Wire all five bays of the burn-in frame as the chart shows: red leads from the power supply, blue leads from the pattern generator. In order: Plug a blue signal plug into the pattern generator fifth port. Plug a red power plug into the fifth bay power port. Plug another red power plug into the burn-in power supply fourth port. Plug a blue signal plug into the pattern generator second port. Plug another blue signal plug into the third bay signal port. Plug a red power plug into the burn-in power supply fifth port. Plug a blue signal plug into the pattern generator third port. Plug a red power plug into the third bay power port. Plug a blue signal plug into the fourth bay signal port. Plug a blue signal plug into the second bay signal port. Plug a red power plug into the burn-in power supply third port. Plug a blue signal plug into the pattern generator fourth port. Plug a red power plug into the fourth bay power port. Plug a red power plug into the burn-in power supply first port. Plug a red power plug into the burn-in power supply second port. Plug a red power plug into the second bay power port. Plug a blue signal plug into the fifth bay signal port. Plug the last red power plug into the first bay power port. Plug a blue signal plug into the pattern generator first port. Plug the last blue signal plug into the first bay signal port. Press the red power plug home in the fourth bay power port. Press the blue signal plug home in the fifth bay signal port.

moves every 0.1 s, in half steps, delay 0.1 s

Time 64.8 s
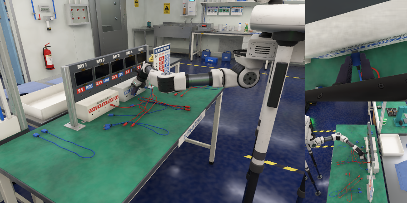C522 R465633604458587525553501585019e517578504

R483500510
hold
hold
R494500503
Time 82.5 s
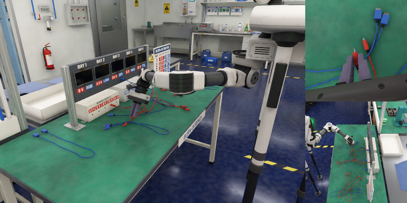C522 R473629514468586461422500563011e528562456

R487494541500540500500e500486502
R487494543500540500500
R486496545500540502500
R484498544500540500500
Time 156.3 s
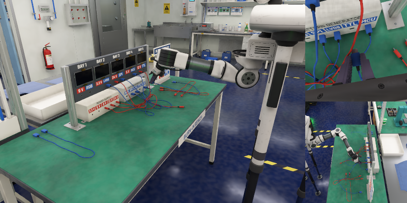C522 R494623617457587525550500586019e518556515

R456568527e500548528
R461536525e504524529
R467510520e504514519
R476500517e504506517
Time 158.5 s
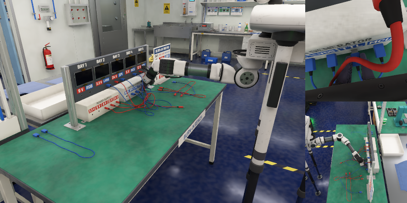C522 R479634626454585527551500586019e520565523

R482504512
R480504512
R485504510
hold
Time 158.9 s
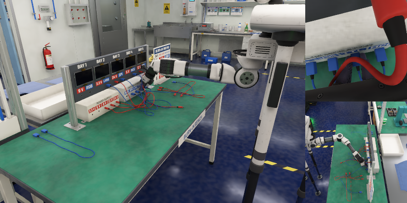C522 R477634627455585526551500586019e520565525

hold
R493504505
R500504500
hold
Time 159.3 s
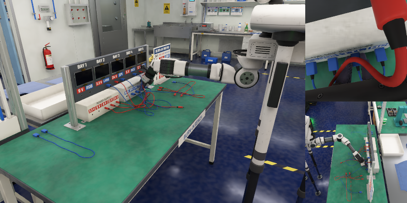C522 R477634627454585526551501586019e520565524

hold
R500504500
hold
hold
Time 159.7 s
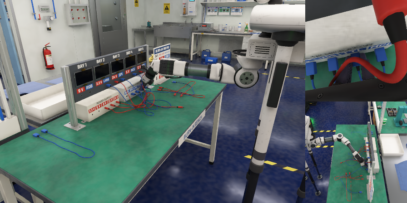C522 R477634627454584527551500586019e520565524

R500504500500500498515
hold
hold
hold
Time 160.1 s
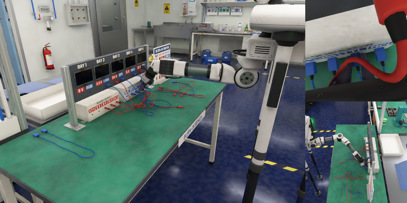C522 R477635627454584528551500586020e520565524

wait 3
R500500500
hold
hold
R509486495498500500492e500480496
R520470488
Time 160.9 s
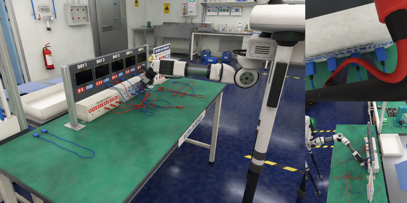C522 R477635627454585527551500586034e520565524

R537442480498500498500
R550422472499500496500
R557408467e499438458
R561408463499500496500e503434460
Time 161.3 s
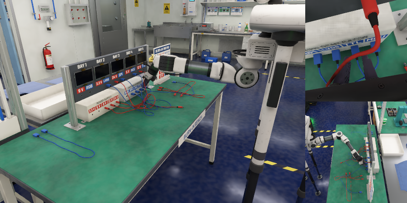C522 R485623622455585527551500586026e519555517

R573418463497496496500e506438465
R586436460497490496500e509444473
R600466460498478498500e509458489
R608492461498468498500e511468509
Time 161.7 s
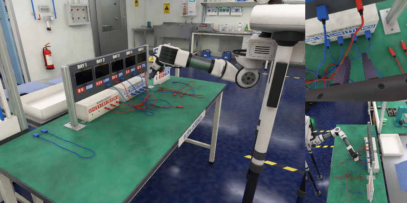C522 R500608615456587524547500588026e521544512

R609512465498462498500e511478526
R606520471498460498500e511486540
R591524481498460498500e512496552
R571522493498460498500e513502560
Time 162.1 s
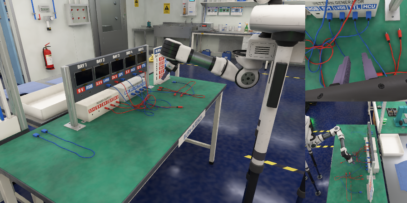C522 R521609608452587512523500597026e523541518

R550520502498458500500
R537518507500458500500
R529518512500460498500
R524518515500460498500
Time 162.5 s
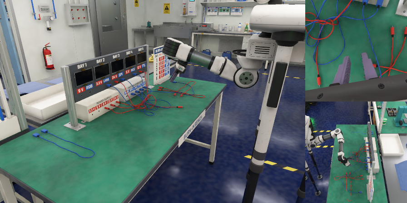C522 R530613608450587497495500600026e525543530

R520518521498460500500e519516557
R520518521498460500500e521518557
R516518520500460500500e522518553
R516518520500460500500
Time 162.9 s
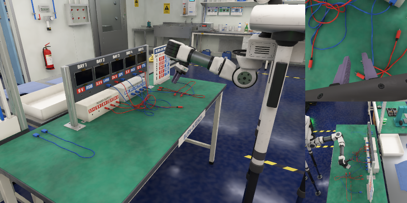C522 R534617612453587483468501595026e529547542

R517520524500460500500
R520524531500460498500e531516556
R522528537500460498500e539506559
R520532537500460500500e539516557
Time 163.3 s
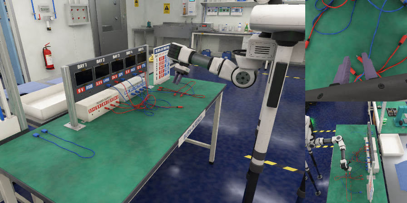C522 R537620617459587472446501584026e533551549

R509544521500462500500e525534541
R498554504500464500500e509542521
R489548491500472500500e498534504
R494536487500482500500e494524497
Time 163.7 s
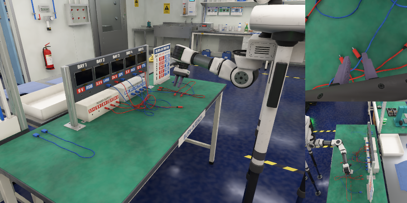C522 R539630621468586461423501564026e539558558

R495520491e495512495
R499508496502498500500e495502493
Re498496498
hold
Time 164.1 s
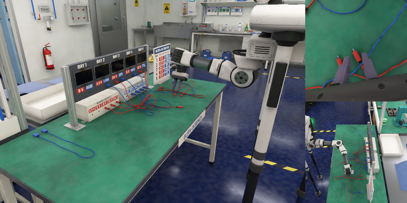C522 R538633619470587460420500560026e538559558

hold
R496510498498498500500
R495518495
R497524496
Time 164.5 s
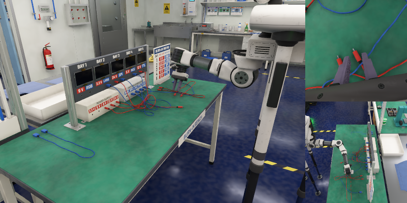C522 R538634619471587459419500559026e538560558

R499522496
R498522498
R498520498
hold
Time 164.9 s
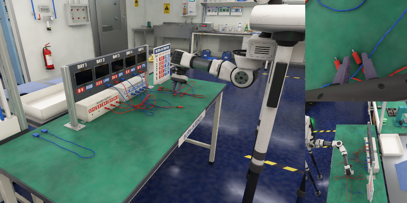C522 R538639618471586459419501559026e537562558

hold
R500500500
R500500500500500500474
hold
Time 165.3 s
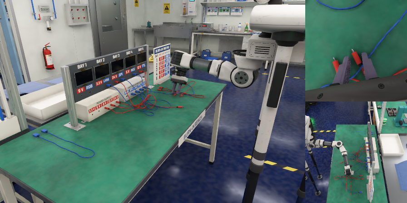C522 R538640618471586459419500559026e537563558

hold
hold
hold
hold
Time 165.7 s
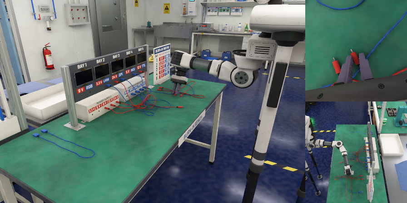C522 R538640618470586459419500559011e537563558

hold
hold
hold
R505490507500506500500
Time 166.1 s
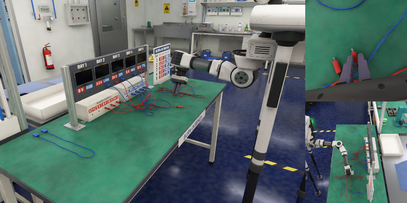C522 R538640618470586459419500559010e537563558

R508474515500512500500
R509452523502522500500
R501438522502532500500e506454501
R481442508500538500500
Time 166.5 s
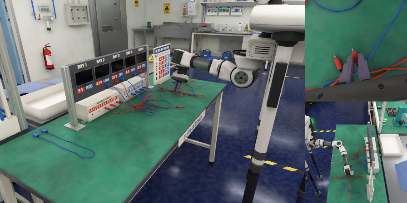C522 R539633621466587463426500567010e538558558

R459452491500538500500
R441464474500538500500
R431466469500538500500
R430468467500538500500
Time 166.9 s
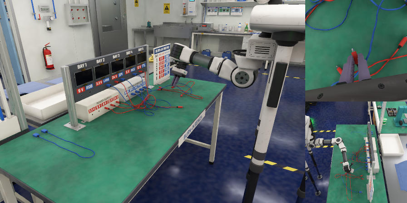C522 R530624619458587473447500585010e533550548

R430466467500538500500e469462428
R430468465500540502500e472460422
R430466465500540502500e474464418
R432468467500538500500e476472418
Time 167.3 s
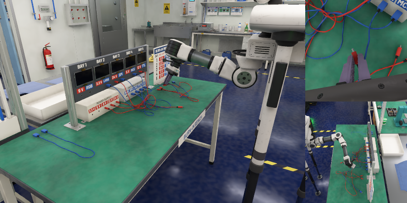C522 R516618612452587485472501596010e527543533

R430466467500538500500e474490416
R430466467502538502500e473506412
R432468465502538502500e477508412
R432468465500538502500e486494416
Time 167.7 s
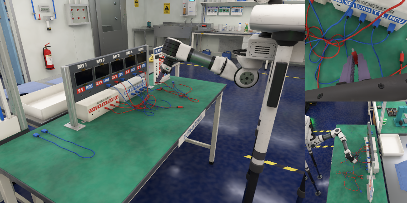C522 R503611606450587499498500600010e522542516

R432466467500540500500e494486421
R433468469500540500500
R433470473500538500500
R430478481500536502500
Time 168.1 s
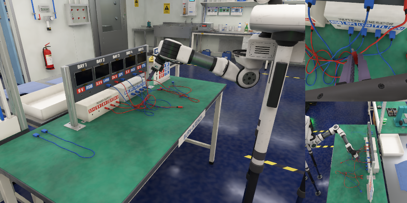C522 R489605599452587512525500597010e521541502

R427482491500532502500
R423494506502528500500e493522489
R421500520502524500500e493524511
R435504524500518502500
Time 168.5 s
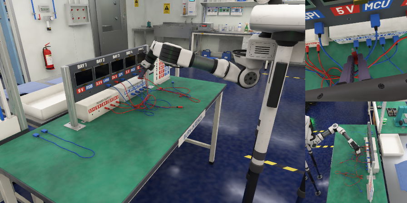C522 R475602599456587523545499589010e519545498

R453504520500510502500
R470500516
R476500511
hold
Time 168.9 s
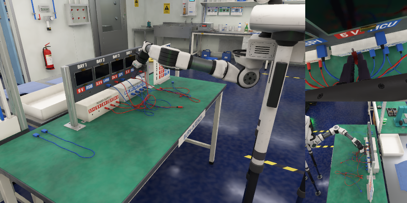C522 R465603603457587525551500586010e519548502

R496500503
hold
hold
hold
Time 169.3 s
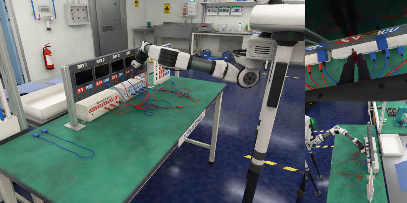C522 R464603603457587525551500586010e519548503

hold
hold
hold
hold
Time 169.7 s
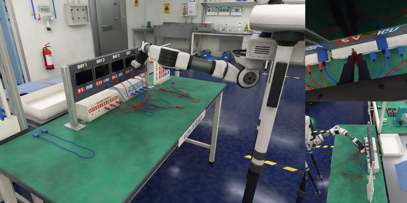C522 R464603603457587525551500586010e519548503

hold
R502498500505504511500
R504498500509506521500
R506498499513506528500e503490462
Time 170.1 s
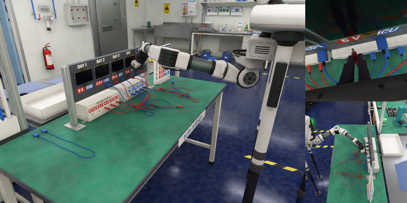C522 R465603603454584527552501585010e519548500

R506498501513504526500
R500498504510504517500
R491500507
R487500508
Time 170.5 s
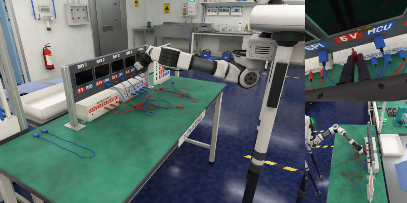C522 R465602604443574535554502584010e519548496

R487502508
R487500508
R485500508
R487500508
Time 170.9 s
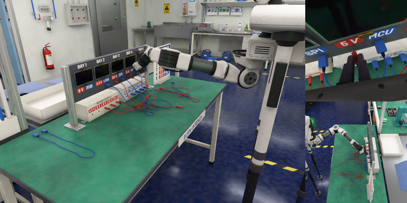C522 R462603605443574535554502584008e519549498

R487500508
R491500505
hold
hold
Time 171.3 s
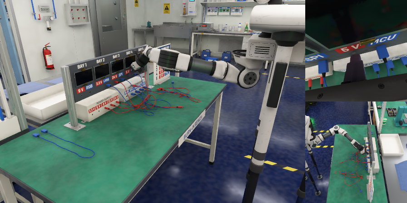C522 R460603607443574535554502584000e518550500

R500500500
hold
hold
hold
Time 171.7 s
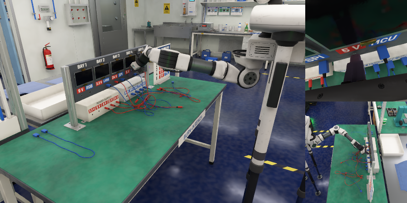C522 R460603607443574535554502584000e518550500

hold
R509494495497500496520
R520486488493500489500
R539474481489500478500
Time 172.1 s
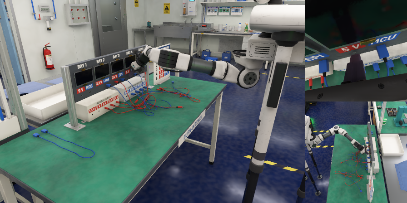C522 R461602606444576534554502584000e518549500

R551470476485498472500
R557480483489488476500e507472509
R553496495494476485500e508472519
R552510506497466494500e508476531
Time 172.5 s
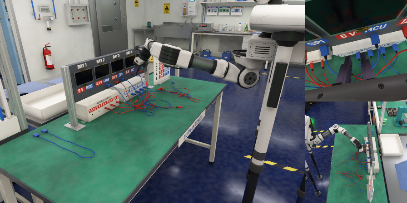C522 R472597602455586524548500588020e520543501

R549518510499460496500e507484541
R551522514500458498500
R551522514500458498500
R553522515500460500500
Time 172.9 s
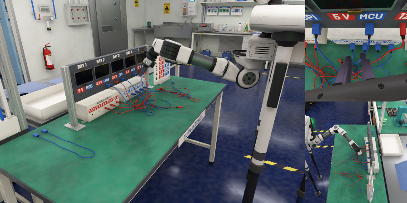C522 R480601604452587513525500597020e521541507

R553522515500460500500
R553522515500460500500e511498560
R551524514498460498500
R551522514500460498500
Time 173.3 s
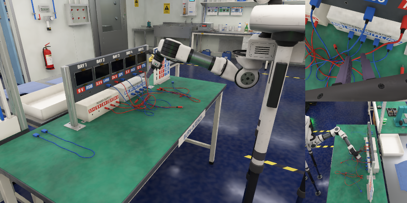C522 R492605608450586497494500600020e523541520

R551524512500460498500
R547524512500458500500
R541530509498460500500e514518552
R532548504500462498500e510524548
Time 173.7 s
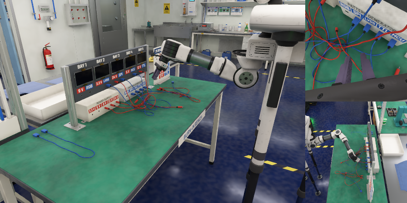C522 R501610610453586483466500594020e525545531

R522568499500464498500
R505586493500468498500
R490590487500476500500
R484574486500486500500e495540505
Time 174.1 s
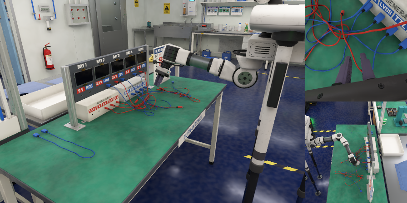C522 R503626609458587473446500584020e525554537

R487552490e498522504
R494524497e498512500
R496510500e498506498
hold
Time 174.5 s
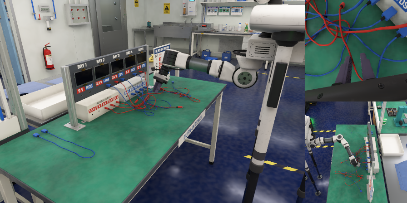C522 R502633608459587472444500583020e525557537

hold
hold
R508500497
R515504494
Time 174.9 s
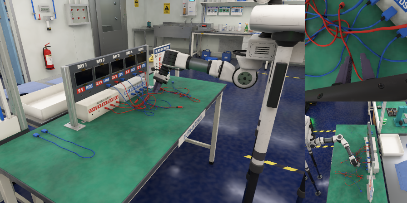C522 R502633607459587472445500583020e525557537

R513512494
R504522497
R498524498
R498520500
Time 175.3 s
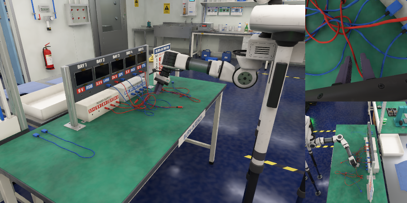C522 R503636606459587472445500583020e525558536

R498510500
R500506500
hold
R500500500500500500480
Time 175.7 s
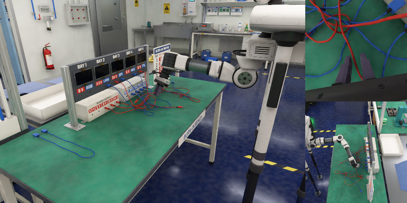C522 R503638606458587472445500583020e524560536

hold
hold
hold
hold
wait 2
